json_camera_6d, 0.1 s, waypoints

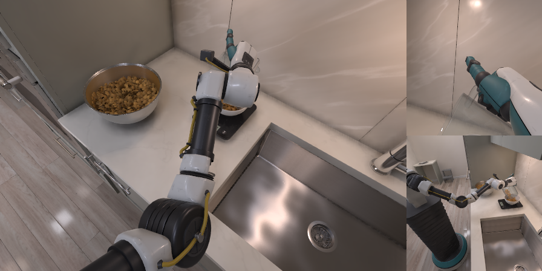R 79 -231 661, -26 -17 95, 56 -83 0, 0, tips 66 95 79, 23 45 60, 5 46 58, -12 43 53, -29 46 54. Camera 1550, 4 -58 -81
{"arm": {"position": [0.079, -0.231, 0.661], "rotation": [-0.789, -0.527, -0.315, 0.555, -0.832, 0.000], "gripper": 0.000, "thumb": [0.066, 0.095, 0.079], "index": [0.023, 0.045, 0.060], "middle": [0.005, 0.046, 0.058], "ring": [-0.012, 0.043, 0.053], "little": [-0.029, 0.046, 0.054]}}

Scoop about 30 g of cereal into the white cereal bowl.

{"arm": {"position": [-0.002, -0.249, 0.654], "rotation": [-0.815, -0.431, -0.387, 0.450, -0.892, 0.045], "gripper": 0.000, "thumb": [0.064, 0.096, 0.080], "index": [0.023, 0.046, 0.057], "middle": [0.005, 0.048, 0.055], "ring": [-0.012, 0.045, 0.051], "little": [-0.030, 0.047, 0.055]}}
